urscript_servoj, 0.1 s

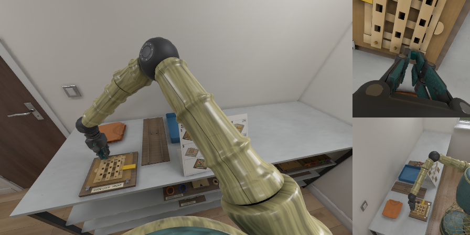R joints 122 -13 46 87 -44 -50 74, 666 272 906, 0 0 -100, 8 100 0, 14. Torso joints 637. Base. Camera 134 -23 1500, 77 -21 -60, -27 -96 0
servoj([2.1311, -0.2312, 0.8062, 1.5221, -0.7669, -0.8664, 1.2953])
rq_move(222)
set_torso([0.637])
set_base([0.000, 0.000, 0.0000])

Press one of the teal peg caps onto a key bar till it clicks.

servoj([2.1257, -0.2348, 0.8008, 1.5207, -0.7683, -0.8601, 1.2956])
rq_move(254)
set_base([0.000, 0.000, 0.0001])
